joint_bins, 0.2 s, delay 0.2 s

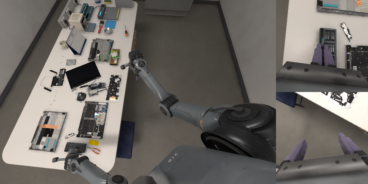R joints 23 1 5 77 9 -98 85, 566 -295 271, 4 3 -100, 99 -15 4, 94. L joints 3 -13 41 73 10 -33 166, 424 456 72, 43 34 -84, 63 -78 1, 8. Torso joints 626. Base. Camera 203 -35 1013, 28 -23 -93, -63 -78 0

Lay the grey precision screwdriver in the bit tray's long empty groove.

128 128 128 128 128 128 128 255 141 131 141 109 129 139 121 0 128 128 128 128
